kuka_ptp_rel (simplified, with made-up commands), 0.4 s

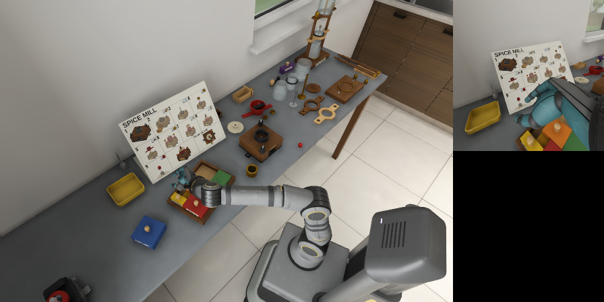R joints 4 7 28 85 123 -51 -50, 594 100 1041, 73 30 -62, 39 -92 1, 18, tips 12 18 105, 13 60 106, 6 36 62. Torso joints 346. Base. Camera 183 461 1856, 29 -54 -79, -89 -46 -1

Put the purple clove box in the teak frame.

PTP_REL {A1 -0.01, A2 -0.04, A3 -0.08, A4 0.40, A5 -0.18, A6 0.26, A7 0.33}
GRIP(18.0)
SET_torso({t1 35.0})
